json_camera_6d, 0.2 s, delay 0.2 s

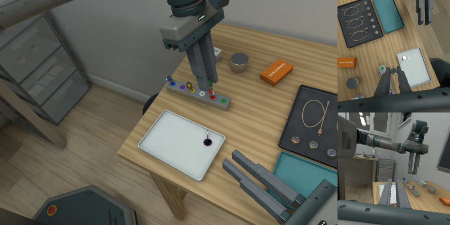R 116 89 440, -62 -52 59, 76 -59 27, 14. L 89 -71 557, 30 71 64, -67 63 -38, 21. Camera 572, -15 -57 -81
{"right": {"position": [0.116, 0.089, 0.440], "rotation": [-0.203, -0.616, -0.761, 0.760, -0.589, 0.274], "gripper": 0.014}, "left": {"position": [0.089, -0.071, 0.557], "rotation": [0.675, 0.312, -0.669, -0.673, 0.633, -0.384], "gripper": 0.021}}

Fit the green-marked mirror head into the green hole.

{"right": {"position": [0.135, 0.106, 0.423], "rotation": [-0.280, -0.678, -0.679, 0.756, -0.592, 0.280], "gripper": 0.014}, "left": {"position": [0.136, -0.069, 0.630], "rotation": [0.851, 0.336, -0.404, -0.502, 0.747, -0.436], "gripper": 0.000}}
